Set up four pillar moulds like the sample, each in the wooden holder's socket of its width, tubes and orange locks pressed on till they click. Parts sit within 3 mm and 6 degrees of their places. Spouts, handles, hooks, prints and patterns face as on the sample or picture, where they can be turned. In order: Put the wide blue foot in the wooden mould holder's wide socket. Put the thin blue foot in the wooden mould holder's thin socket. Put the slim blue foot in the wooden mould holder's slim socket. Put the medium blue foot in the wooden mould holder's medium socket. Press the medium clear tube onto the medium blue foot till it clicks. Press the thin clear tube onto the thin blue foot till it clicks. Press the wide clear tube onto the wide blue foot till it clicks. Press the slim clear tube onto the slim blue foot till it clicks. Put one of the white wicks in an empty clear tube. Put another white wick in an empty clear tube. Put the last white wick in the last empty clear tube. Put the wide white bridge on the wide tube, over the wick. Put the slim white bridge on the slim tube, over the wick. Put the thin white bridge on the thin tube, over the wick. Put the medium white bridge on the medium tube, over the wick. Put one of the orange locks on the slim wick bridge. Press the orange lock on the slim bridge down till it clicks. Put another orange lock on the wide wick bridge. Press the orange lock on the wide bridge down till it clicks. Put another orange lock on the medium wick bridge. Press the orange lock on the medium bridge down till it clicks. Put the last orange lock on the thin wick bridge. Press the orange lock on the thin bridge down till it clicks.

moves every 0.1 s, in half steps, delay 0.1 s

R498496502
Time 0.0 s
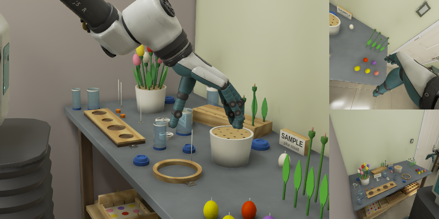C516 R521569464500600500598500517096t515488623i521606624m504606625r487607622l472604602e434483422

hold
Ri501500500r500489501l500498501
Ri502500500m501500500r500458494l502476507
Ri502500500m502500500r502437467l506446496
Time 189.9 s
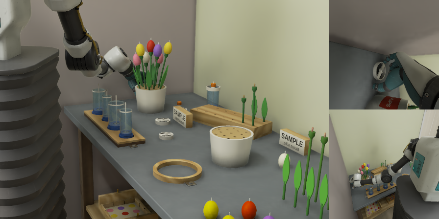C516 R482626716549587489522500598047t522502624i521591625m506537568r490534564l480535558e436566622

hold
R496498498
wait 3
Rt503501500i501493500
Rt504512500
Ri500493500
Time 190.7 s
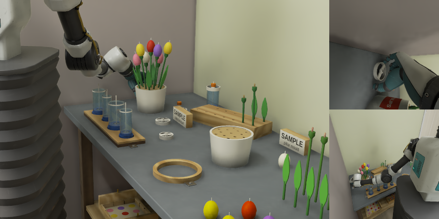C516 R481626716549587489522500598047t522502624i521589625m506537568r490534564l480535558e436566622

Ri500493500
Ri500494500
Ri500494500
Ri499494499
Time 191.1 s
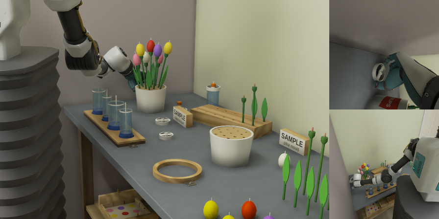C516 R481626716549587489522500598035t524510625i521581626m506537568r490534564l480535558e436566622

Ri499493499
hold
hold
R498492498i500495500
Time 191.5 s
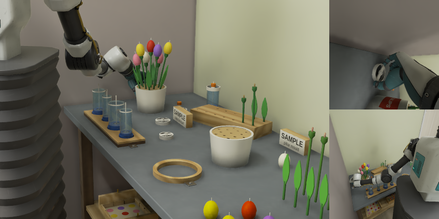C516 R481626716549587489522500598034t524509625i521579625m506537568r490534564l480535558e436566622

R498484498i501496500
R498478498
R498476498t499505500i501496500
R498484498t497505500
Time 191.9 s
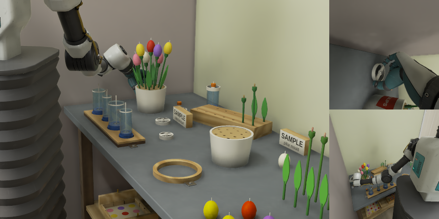C516 R481623716549587489522500598034t526509624i522579625m506537568r490534564l480535558e436567621

Rt496506500
R498496498
hold
hold
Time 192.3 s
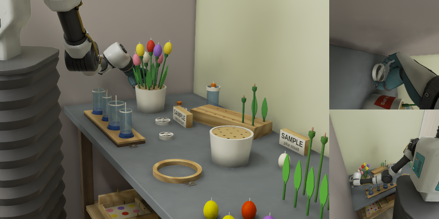C516 R481622716549587489522500598034t522509625i522579626m506537568r490534564l480535558e435567621

hold
R491492493498496500500
R481488486498490502500
R468480475496484502500
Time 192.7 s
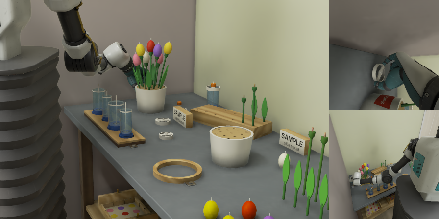C516 R480621715549587489520501598034t522510625i522580626m506537568r490534564l480535558e435567620

R455472466494478503500
R443464459492472505500
R439458457490468505500
R439450455489468507500
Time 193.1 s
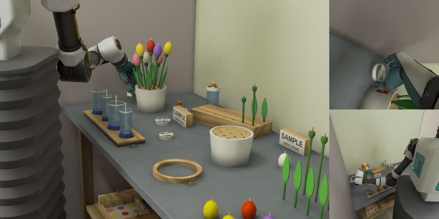C516 R470616708548588494502506600034t522510625i522580626m506537568r490534564l480535558e431574612

R443442455489468507500
R455432460491468507500
R467424465493470507500
R479416466499470508500
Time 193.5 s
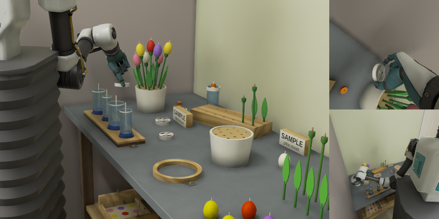C516 R460604700544590499478511597034t522510625i522580626m506537568r490534564l480535558e427577604

R489418467503472506500
R492432471503476506500
R494452477502482504500
R495474486
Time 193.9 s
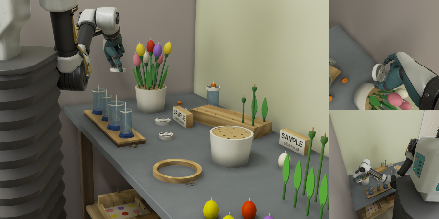C516 R457589694539591510460508591034t522510625i522580626m506537568r490534564l480535558e430578602

hold
R498496500
hold
hold
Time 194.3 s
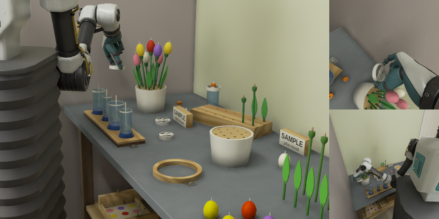C516 R457587693539592510458508590034t522510625i522580626m506537568r490534564l480535558e431578602

hold
B497500500
B487500500
B474501500
B461501500
